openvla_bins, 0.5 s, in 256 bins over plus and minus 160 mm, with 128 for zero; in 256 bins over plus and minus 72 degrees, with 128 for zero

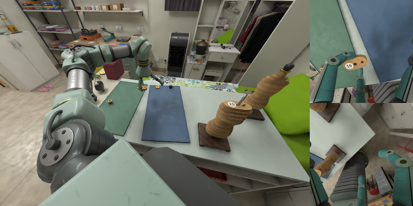R 564 35 234, 0 70 71, 4 71 -70, 131, tips 0 -112 126, 47 27 146, -47 27 146. L -65 -107 679, -1 70 71, 100 -4 6, 96, tips 0 112 126, 22 -13 148, -25 -19 148. Base. Head 43 45. Camera 541, 0 -70 -71

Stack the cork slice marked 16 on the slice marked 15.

128 128 128 128 128 128 235 128 128 128 128 128 128 128 128 128 212 130 46 128 134 134 146 128 128 128 128 128 128 128 128 128 128 128 128 128 128
